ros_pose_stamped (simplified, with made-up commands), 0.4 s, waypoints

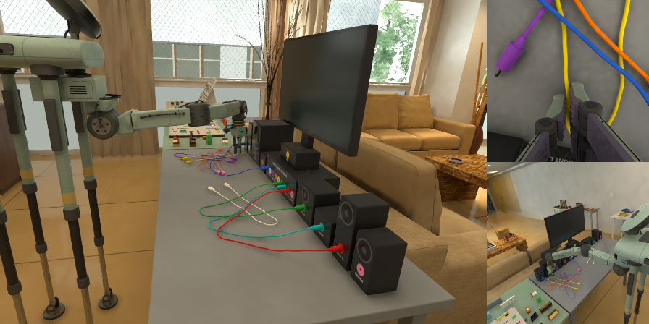R 824 273 27, 2 0 -100, -23 97 0, 3. Base. Camera 477 -1248 487, 23 92 -32, 97 -23 4
pose: {position: {x: 0.8245, y: 0.2729, z: 0.0268}, orientation: {x: -0.118, y: 0.993, z: -0.001, w: 0.009}}
gripper: {position: 0.0034}
base: {forward: 0.0000, left: 0.0000, turn_left: 0.000}

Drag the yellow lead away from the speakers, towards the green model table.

pose: {position: {x: 0.7961, y: 0.2669, z: 0.1864}, orientation: {x: -0.112, y: 0.987, z: 0.012, w: 0.112}}
gripper: {position: 0.0000}
base: {forward: 0.0000, left: -0.0002, turn_left: 0.000}
